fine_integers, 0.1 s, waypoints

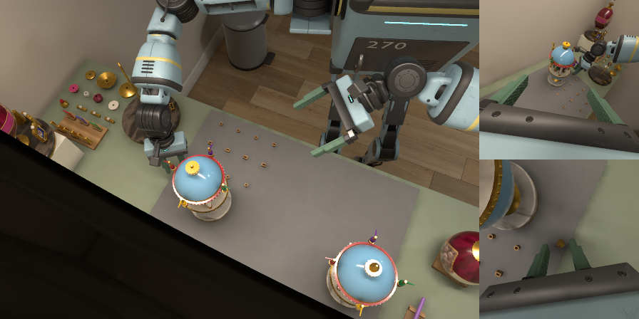R 402 -602 53, 25 9 -97, 31 -95 -1, 37. L 397 -232 345, 33 -80 -49, -93 -38 -1, 110. Base. Camera 791 -258 1051, -39 -14 -91, -14 99 -9
40178,-60177,5350,-30298,-4850,-4017,3732,39673,-23219,34492,19231,-12949,11254,11000,0,0,0

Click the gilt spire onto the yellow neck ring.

40359,-60302,3343,-30319,-4817,-4002,3732,39688,-23207,34505,19272,-12948,11211,11000,-16,9,-1
